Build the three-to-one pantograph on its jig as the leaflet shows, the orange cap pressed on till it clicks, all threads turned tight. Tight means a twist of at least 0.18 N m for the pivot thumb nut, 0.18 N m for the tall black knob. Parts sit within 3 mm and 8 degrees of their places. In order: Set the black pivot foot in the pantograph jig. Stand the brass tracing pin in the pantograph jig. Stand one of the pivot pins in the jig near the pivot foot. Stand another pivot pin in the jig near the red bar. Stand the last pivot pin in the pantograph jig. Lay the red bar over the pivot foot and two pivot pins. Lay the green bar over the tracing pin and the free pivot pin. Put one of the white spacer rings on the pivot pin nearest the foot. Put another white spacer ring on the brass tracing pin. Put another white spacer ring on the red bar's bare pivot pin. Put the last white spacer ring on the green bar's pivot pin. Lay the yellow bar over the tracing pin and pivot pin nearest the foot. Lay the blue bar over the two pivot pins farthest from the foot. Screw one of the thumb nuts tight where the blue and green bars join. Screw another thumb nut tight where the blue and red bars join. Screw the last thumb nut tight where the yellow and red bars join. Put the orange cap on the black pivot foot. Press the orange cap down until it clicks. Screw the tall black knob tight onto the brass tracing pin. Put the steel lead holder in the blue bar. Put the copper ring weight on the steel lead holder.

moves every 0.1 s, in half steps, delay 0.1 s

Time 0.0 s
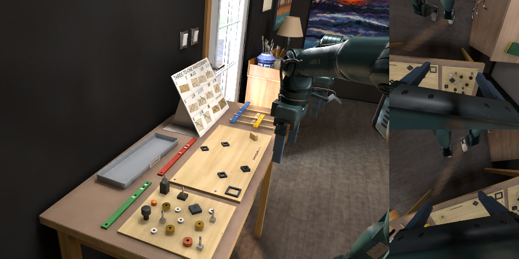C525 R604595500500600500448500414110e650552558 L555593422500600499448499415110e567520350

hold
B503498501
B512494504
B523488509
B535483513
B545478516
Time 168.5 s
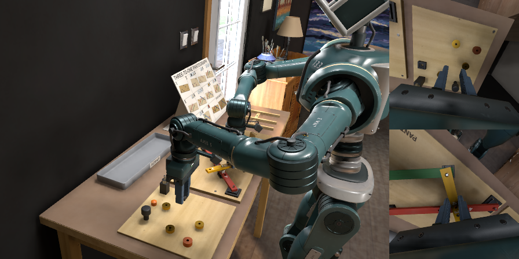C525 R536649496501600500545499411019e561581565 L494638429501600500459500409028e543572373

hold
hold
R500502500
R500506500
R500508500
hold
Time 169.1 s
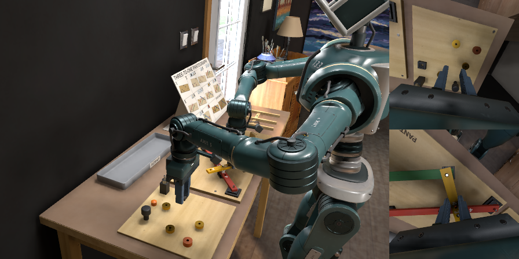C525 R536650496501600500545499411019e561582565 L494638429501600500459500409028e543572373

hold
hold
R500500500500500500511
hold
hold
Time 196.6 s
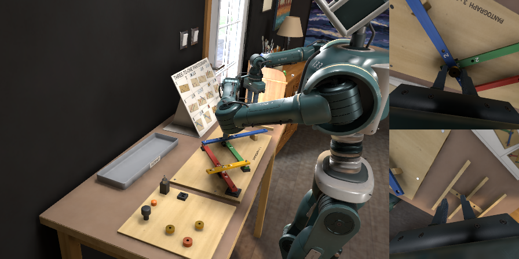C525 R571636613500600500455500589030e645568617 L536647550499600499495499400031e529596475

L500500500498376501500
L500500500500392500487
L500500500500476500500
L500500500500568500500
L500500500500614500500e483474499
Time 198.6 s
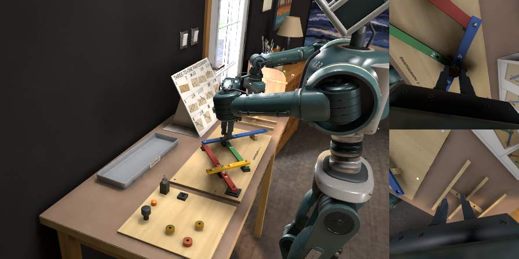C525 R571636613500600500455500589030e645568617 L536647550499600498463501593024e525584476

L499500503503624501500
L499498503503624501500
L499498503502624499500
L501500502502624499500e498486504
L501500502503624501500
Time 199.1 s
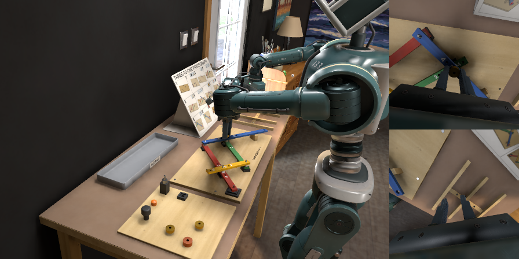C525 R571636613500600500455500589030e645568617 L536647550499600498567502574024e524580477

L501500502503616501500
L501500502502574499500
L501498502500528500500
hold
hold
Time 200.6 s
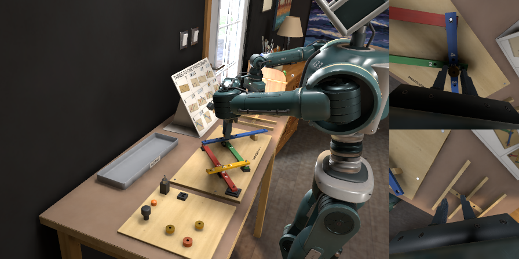C525 R571636613500600500455500589030e645568617 L536647550499600499462500592031e525584476

L500500500498376501500
L500500500500376500500
L500502500500376500500
L499500498500376500500
L500500500499376498500e504514495
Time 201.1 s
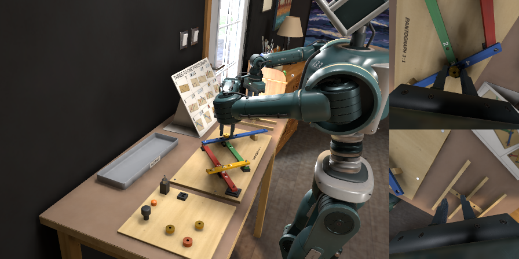C525 R571636613500600500455500589030e645568617 L536647550499600499400499505031e526588476

L500500500500376500500
L500502500500376500500
L500500500500376500500
L499500498500376500500e506516499
L500500500500378500500
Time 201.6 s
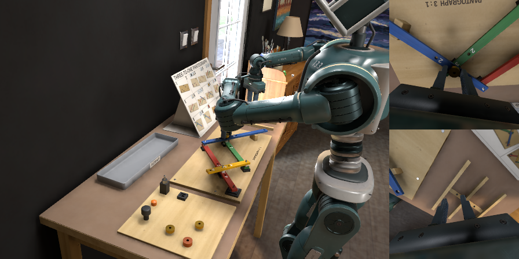C525 R571636613500600500455500589030e645568617 L536647550499600499453499412031e528593475

L500502500500378500500
L500502500500376500500
L500500500500376500500e512520500
L500500500500392500487
L500500500500476500500
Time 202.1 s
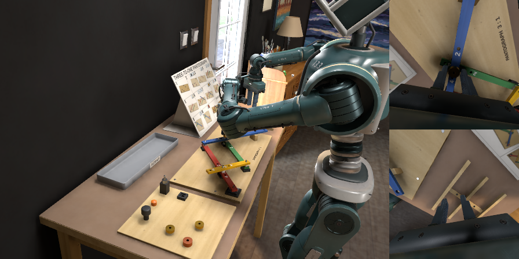C525 R571636613500600500455500589030e645568617 L536647550499600499549500413031e531598475

L500500500500566500500
L500500500500614500500
L501500502500624500500e484470501
L501500502500624500500
L500498500500624500490
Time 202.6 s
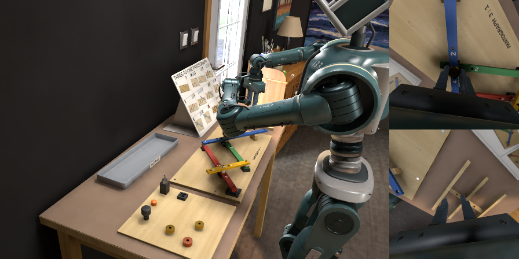C525 R571636613500600500455500589030e645568617 L536647550499600499494499400025e528593475

L501498502502624499500
L501498502502624499500
L501498502502624499500e492478503
L501498502500624500500
L501498502502624499500
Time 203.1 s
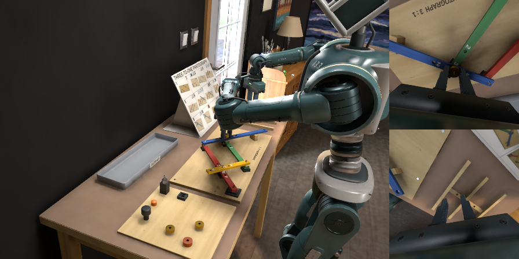C525 R571636613500600500455500589030e645568617 L536647550499600499407499462025e526588476

L501498502502624499500
L501498502502624499500e493480500
L501498502503624501500
L501500502503624501500
L501500502500624500500
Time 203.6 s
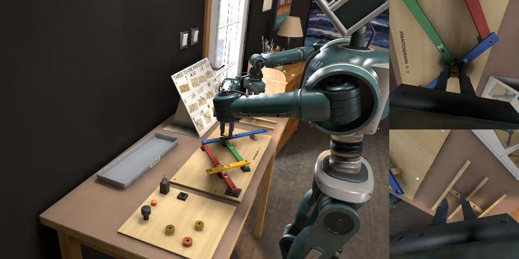C525 R571636613500600500455500589030e645568617 L536648550499600499426500567025e525585476

L501500502500624500500e498484504
L501500502501624502500
L501498502503624501500
L499498503502624499500
L499498503502624499500e496486498
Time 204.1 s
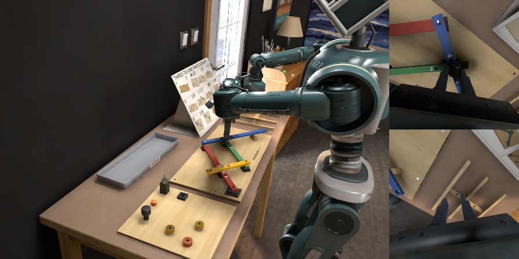C525 R571636613500600500455500589030e645568617 L536648549499600498529502596025e525582477

L499498503503624501500
L499498503503624501500
L502498503502616499500
L502498503502574499500
L502498503502528499500
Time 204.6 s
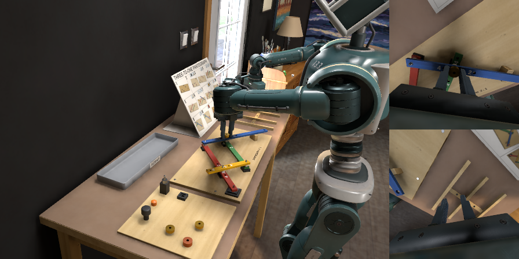C525 R571636613500600500455500589030e645568617 L536648550498600498598502521025e524580477

hold
L501500502502500499500
hold
L501500502502492499510
L501500502502450499506e498498497
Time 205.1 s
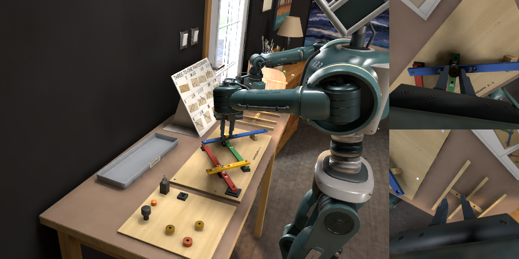C525 R571636613500600500455500589030e645568617 L536648550499600499598501517029e524580477

L500500500500404500500
L499500498500380500500
L499500498500376500500
L499500498500376500500e501506502
L500500500498376501500
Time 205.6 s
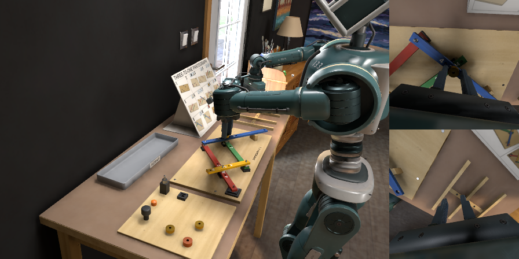C525 R571636613500600500455500589030e645568617 L536647550499600499548501588031e524581476

L500500500499376503500
L500502500499376503500
L499502498500376500500
L500500500500376500500e503510498
L499500498500376500500
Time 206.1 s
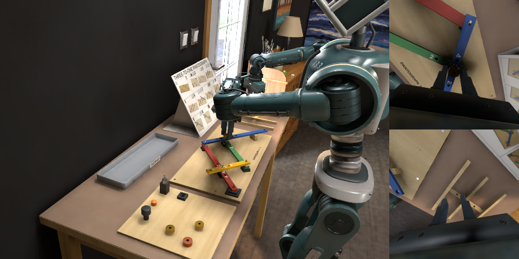C525 R571636613500600500455500589030e645568617 L536648550498600498433500574031e526585476

L500500500500376500500
L500500500500376500500
L500500500498376501500e504510500
L500502500498376501500
L500500500499378503500
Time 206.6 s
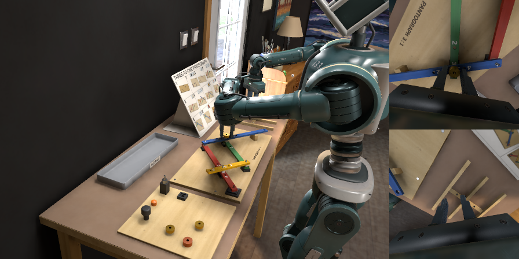C525 R571636613500600500455500589030e645568617 L536648550498600497404498472031e527588476

L502500499501376502500
L502500499501376502500
L499500498500376500500e505516497
L498500501500376500500
L498502501500376500500
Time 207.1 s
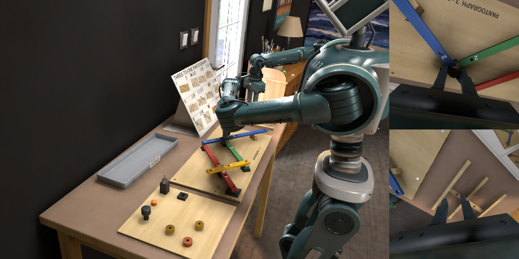C525 R571636613500600500455500589030e645568617 L536647550499600498484498401031e529593476

L502502499501376502500
L502500499499378503500e511520498
L500500500498394501488
L500500500500476500500
L500500500500566500500
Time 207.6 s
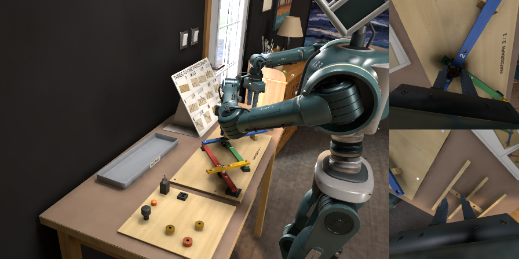C525 R571636613500600500455500589030e645568617 L536648550499600498563499422024e531598475

L500500500500614500491
L500500500499624498500e487472501
L500500500501624497500
L500500500499624498500
L500500500500624500500
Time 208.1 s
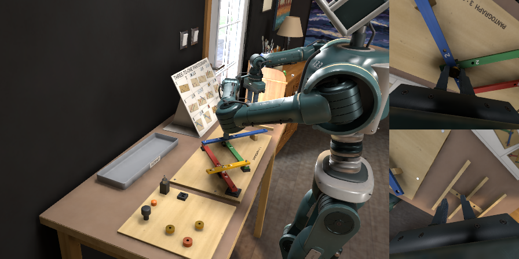C525 R571636613500600500455500589030e645568617 L536648550499600498461497408023e528592476

L501500502499624498500e492474505
L501500502499624498500
L501498502499624498500
L500498500502624499500
L501498502502624499500
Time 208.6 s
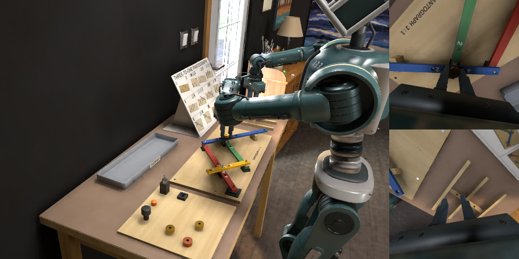C525 R571636613500600500455500589030e645568617 L536648550498600497400498495023e526588476

L501498502500624500500e494480501
L501498502499624498500
L501498502499624498500
L501500502500624500500
L501500502502624499500e496484500
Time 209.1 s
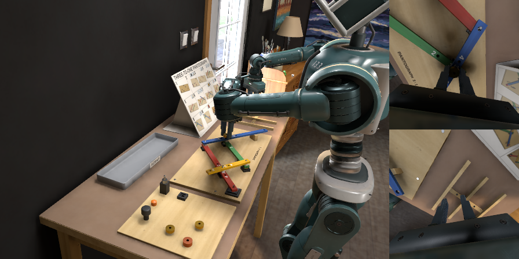C525 R571636613500600500455500589030e645568617 L536648550498600498453501588023e525584477

L501500502502624499500
L501500502500624500500
L503500501500624500500
L504500502500624500500
L500500500500500500500
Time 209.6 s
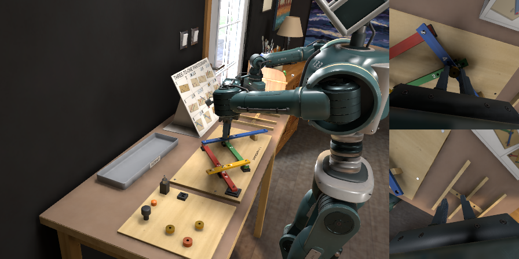C525 R571636613500600500455500589030e645568617 L536648550498600499558502581023e525581477

hold
hold
hold
hold
L500500500500502500500
L500500500500524500500
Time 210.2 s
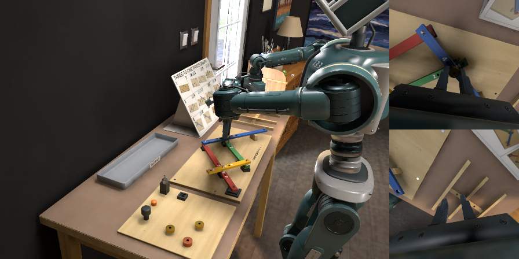C525 R571636613500600500455500589030e645568617 L536648550498600499539502592023e525582476

L500500500500544500500
L500500500500536500500e498490501
hold
hold
hold
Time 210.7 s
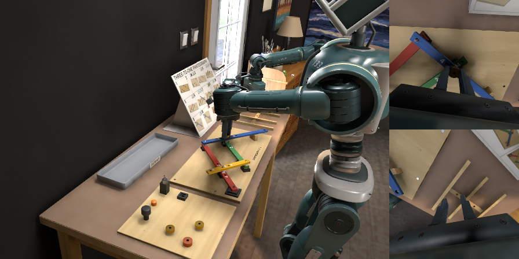C525 R571636613500600500455500589030e645568617 L536648550498600499558502582023e525581476

L500500500500502500513
hold
hold
hold
L499490498
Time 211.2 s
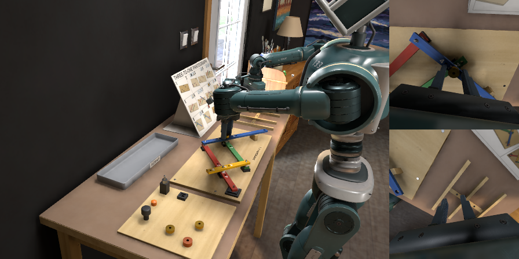C525 R571636613500600500455500589030e645568617 L536648550498600499558502581036e525581476

L499472494500496500500
L493460474500486500500
L487460442500474500500
L478466412500458500500
L474474394500438500500
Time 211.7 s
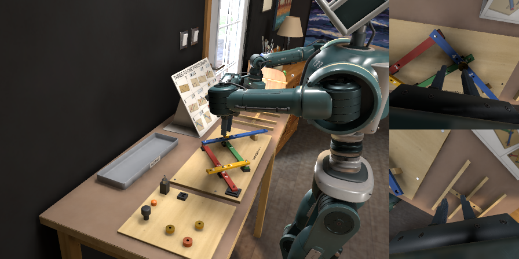C525 R571636613500600500455500589030e645568617 L533639539498600499542502591036e518577465

L473482385499422498500e462492387
L473488382499410498500
L473492382499404498500
L473494382500402500500
L471496382500402500500
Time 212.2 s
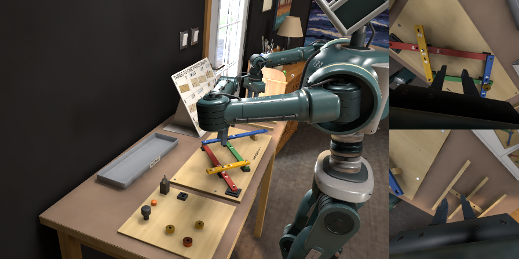C525 R571636613500600500455500589030e645568617 L526636508498600499465500594036e512577435

L471500382499404498500
L471502382499404498500e523494379
L473502382499404498500e533490383
L473502382500404500500e544490382
L472506383500404500500e553488389
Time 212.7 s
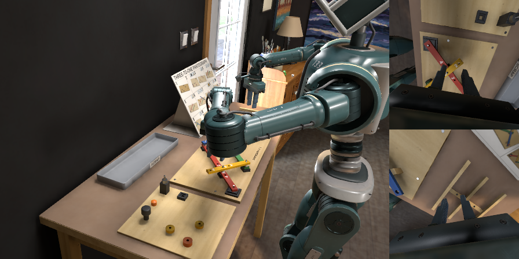C525 R571636613500600500455500589030e645568617 L519636477499600499405499532036e519576402

L472508383499404498500
L472510383499404498500
L472510383500404500500
L473514385500406500500
L473520389500416500500
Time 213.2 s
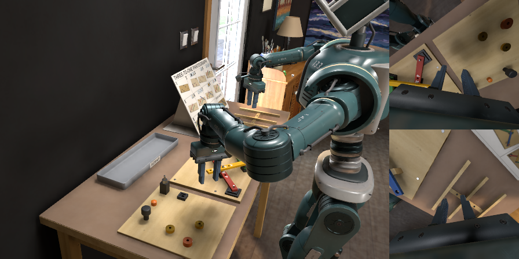C525 R571636613500600500455500589030e645568617 L512638449500600499411500455036e533572381

L474526394500430500500
L479532410498448501500
L485540434498468501500
L491544463500484500500
L495540484
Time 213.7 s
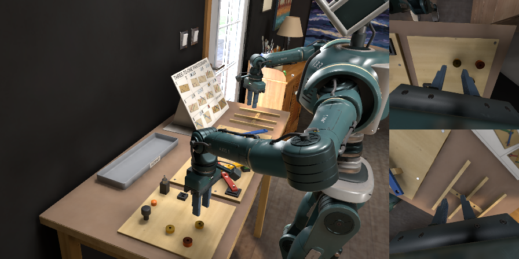C525 R571636613500600500455500589030e645568617 L507648426500600499444500417036e549568369

L499526498
hold
L500502500
L500500500
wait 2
L500510500
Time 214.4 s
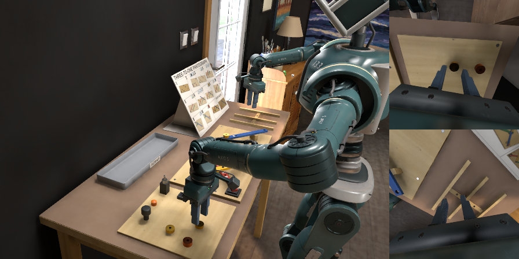C525 R571636613500600500455500589030e645568617 L507651426500600499444500417036e548569369

L502520499499502498500
L502528499
L500526500
L500520500
L500512500500500500464
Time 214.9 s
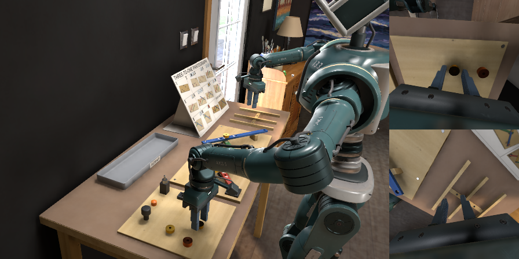C525 R571636613500600500455500589030e645568617 L507657426501600499443500418036e546571370

L500506500
hold
hold
hold
hold
L499484510500496500500
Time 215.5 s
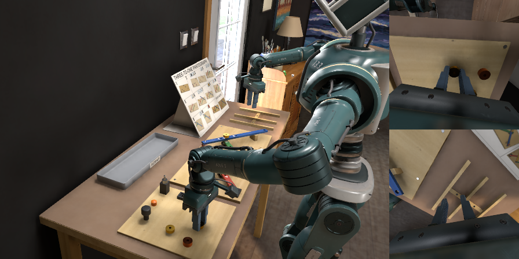C525 R571636613500600500455500589030e645568617 L507658426501600499443500418023e546571370

L502468525500492500500
L504460559500480500500
L506464588500468500500e452512537
L506468607500456500500
L507474616500448500500
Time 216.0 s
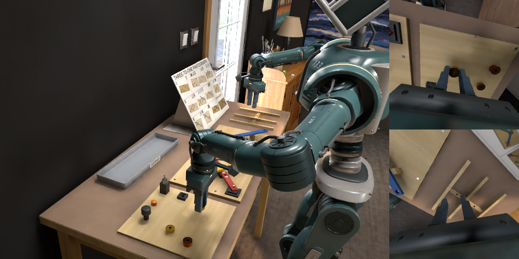C525 R571636613500600500455500589030e645568617 L508649443501600499463499407023e538573377

L509480620500442500500
L508482622500440500500
L508484625500440500500e436524597
L507486623502440499500
L508488622502440499500
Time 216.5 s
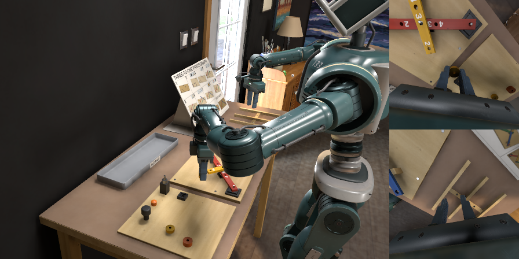C525 R571636613500600500455500589030e645568617 L510644475501600498515498401023e520580401

L509490624501440502500
L508492622501440502500
L509492624500440500500
L508494622500440500500e490510620
L508496622501442502500e499506619
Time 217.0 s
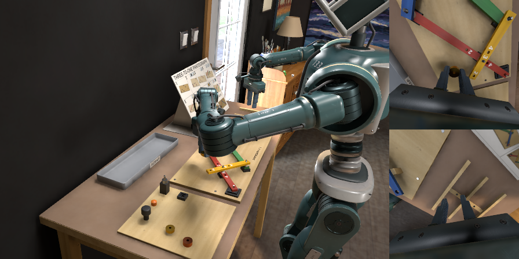C525 R571636613500600500455500589030e645568617 L512642507500600498565498424023e514586433

L509498620503442501500e508506615
L507500613503446501500
L505502598501456502500
L504506578501466502500
L501512551501480502500
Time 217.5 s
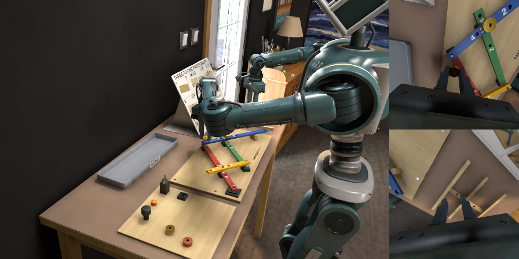C525 R571636613500600500455500589030e645568617 L514642533500600499590500456023e517587456

L500516526501492502500
L499510510
L499504503
hold
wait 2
L500502500
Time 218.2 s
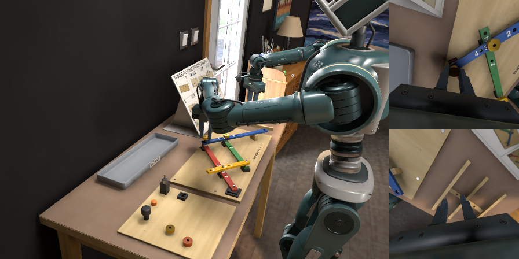C525 R571636613500600500455500589030e645568617 L514644538499600499592501462023e520588463

L500506500
L500510500
L500512500
L500508500
L500500500
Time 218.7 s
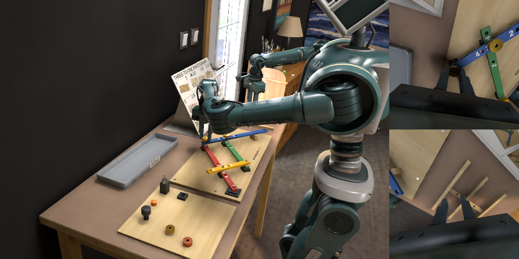C525 R571636613500600500455500589030e645568617 L514646538499600499592501461023e520589464

hold
hold
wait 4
L500502500502498499500
L500504500
L500506500
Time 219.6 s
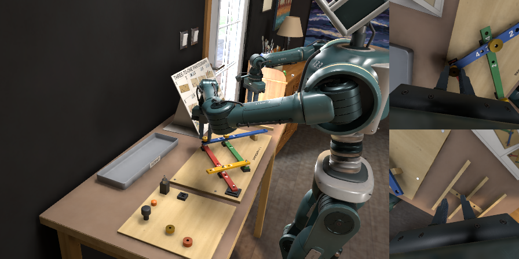C525 R571636613500600500455500589030e645568617 L514646538499600500593501462023e520589463

hold
hold
L501506502500548500500
L501506502500596500500
L501506502500618500500
L500506500500620500500e494484499
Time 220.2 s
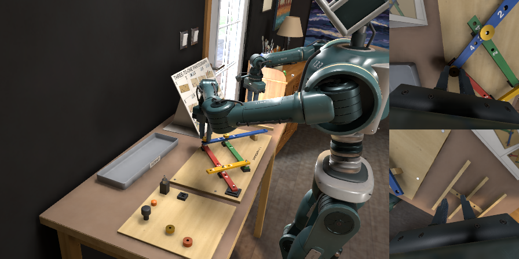C525 R571636613500600500455500589030e645568617 L514646539499600499568500427023e520588464

L503506501501620502500
L502506499501620502500
L501506502500620500500
L501506502500622500500e498486504
L501506502500622500500
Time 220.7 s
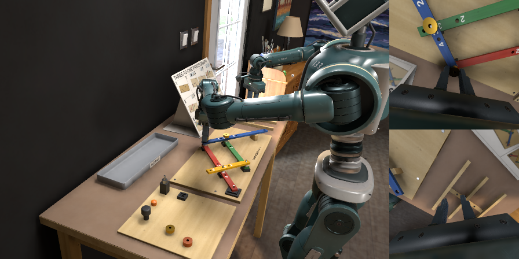C525 R571636613500600500455500589030e645568617 L514646538499600499458499409023e519584464

L500506500500620500500
L501504502500620500500
L501504502501620502500e497488502
L501504502501620502500
L500504500501616502500
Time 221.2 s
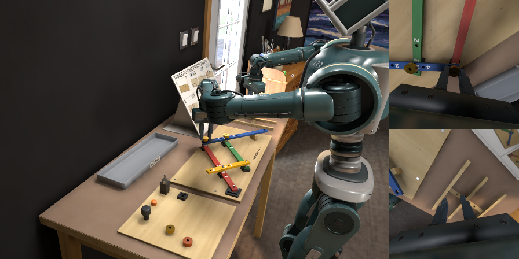C525 R571636613500600500455500589030e645568617 L514646538499600499400498494023e518581464

L500504500500590500500
L500504500500560500500
L501504502500544500500
L501504502500540500500e499494503
L501504502501540502500
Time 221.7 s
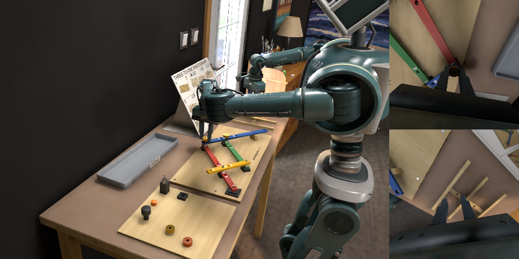C525 R571636613500600500455500589030e645568617 L514646538499600499413499550023e518580464

L501504502501546502500
L500504500500572500500
L500504500500602500500
L501504502501616502500e497490499
L501504502501620502500
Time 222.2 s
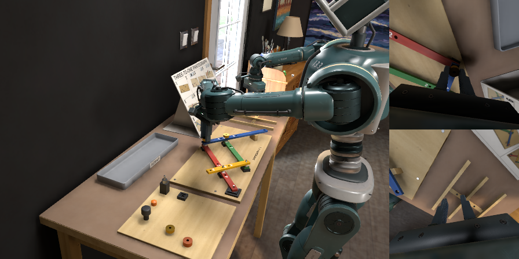C525 R571636613500600500455500589030e645568617 L514646538498600499467500595023e518579464

L499504503501620502500
L499504503501620502500
L499504503503622501500e498494501
L501504502502622499500
L501504502501620502500
